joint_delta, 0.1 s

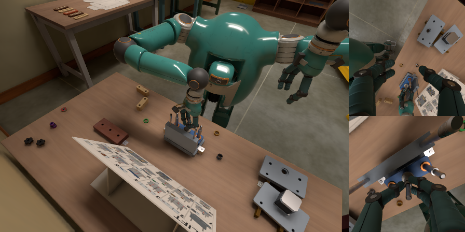R joints 92 46 -71 112 -89 90 38, 395 -65 114, 0 -1 -100, -68 -73 0, 5, tips 0 -12 145, 12 11 146, -12 10 146. L joints 111 83 -59 121 -55 105 83, 319 224 333, 0 0 -100, 98 21 -1, 50, tips 0 34 146, 12 -33 147, -12 -33 146. Torso joints 472. Base. Camera 851 4 682, -63 -19 -75, -34 94 6

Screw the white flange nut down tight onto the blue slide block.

R504503491499500491692495t500511495i500491496m500493497 L501500501499500501500499t500499500i500500500m500501500 B500500500
